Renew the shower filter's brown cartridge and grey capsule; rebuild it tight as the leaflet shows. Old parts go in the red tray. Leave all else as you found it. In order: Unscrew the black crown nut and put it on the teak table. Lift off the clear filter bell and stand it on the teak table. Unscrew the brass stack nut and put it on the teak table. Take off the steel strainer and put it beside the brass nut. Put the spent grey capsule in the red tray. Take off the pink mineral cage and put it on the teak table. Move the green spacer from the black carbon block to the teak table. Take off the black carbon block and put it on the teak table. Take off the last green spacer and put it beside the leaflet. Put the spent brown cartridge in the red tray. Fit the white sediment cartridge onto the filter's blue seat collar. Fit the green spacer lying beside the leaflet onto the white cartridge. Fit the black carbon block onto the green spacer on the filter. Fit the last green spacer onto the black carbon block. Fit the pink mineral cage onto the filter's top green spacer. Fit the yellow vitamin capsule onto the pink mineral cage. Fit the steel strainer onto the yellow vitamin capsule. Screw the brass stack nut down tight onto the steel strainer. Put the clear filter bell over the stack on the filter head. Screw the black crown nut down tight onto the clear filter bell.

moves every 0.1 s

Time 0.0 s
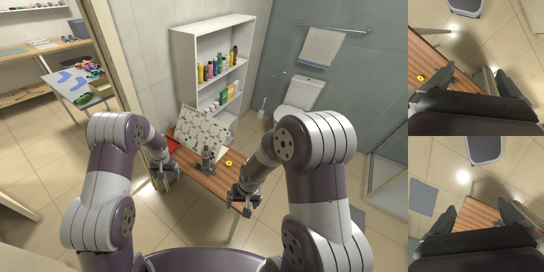C543 R540665324500600500400500502094e544544296 L458668357500600499400500501094e457556313 E501544

R500499499 L500499499
L500498499
R500497499 L500497499
R500496499e500497501 L500496499e500497501
hold
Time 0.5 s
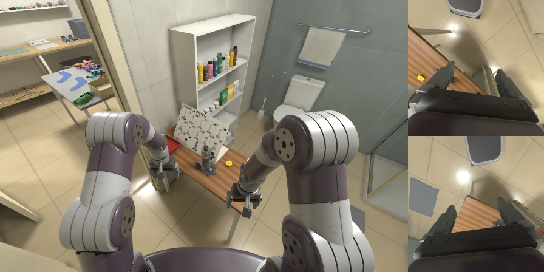C543 R540664324500600500400500502094e544544296 L458668357500600499400500501094e457556313 E501544

hold
hold
hold
hold
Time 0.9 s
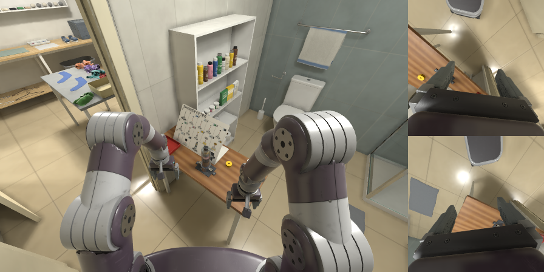C543 R540665324500600500400500502094e544544296 L458668357500600499400500501094e457556313 E501544

B503503497
B510508492
B519515485
B527521478
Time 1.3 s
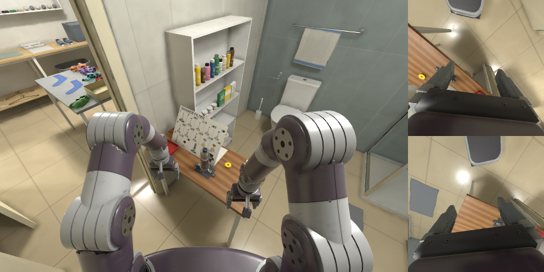C543 R539664325499600500400499502094e544544297 L457668358499600499400499501094e456556313 E501544

B534527472
B541532467
B546536462
B551539459
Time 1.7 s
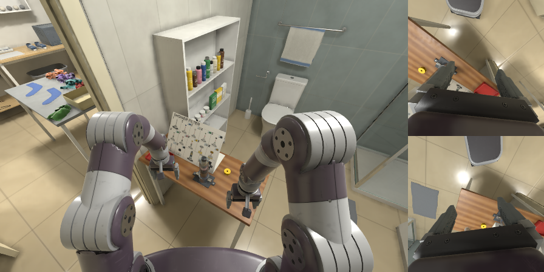C543 R539664324500600500400500502094e546544295 L458668357500600499400500501094e458556310 E501544

L500500500 B553541457
B554541456
B553541457
B552540459
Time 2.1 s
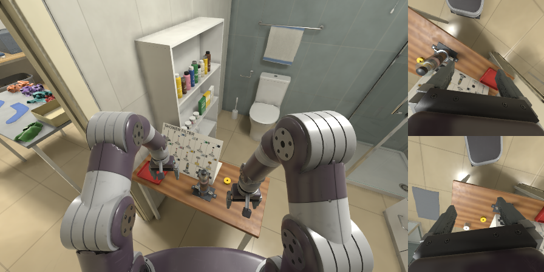C543 R540665324500600500400500502094e546544294 L458669357500600499400500501094e459556310 E501544

B548537461
B543533465
B537528470
B530523475
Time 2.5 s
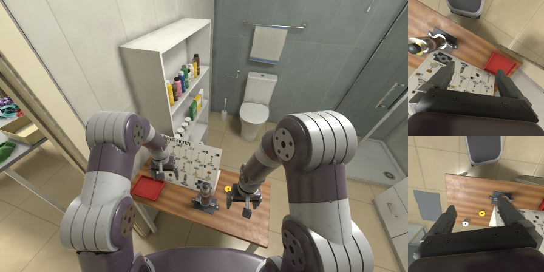C543 R540665323500600500400500502094e546544294 L458669356500600499400500501094e459556310 E501544

B521518482
B513511489
hold
hold
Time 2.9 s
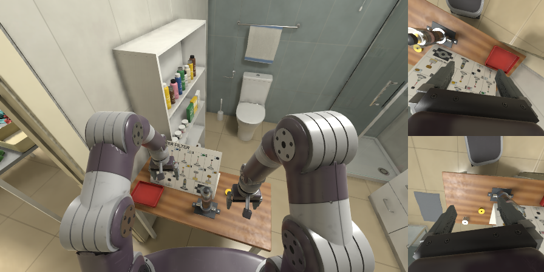C543 R540665323500600500400500502094e545544295 L458669356500600499400500501094e458556311 E501544

B500500500
E499509
E498528
E497547
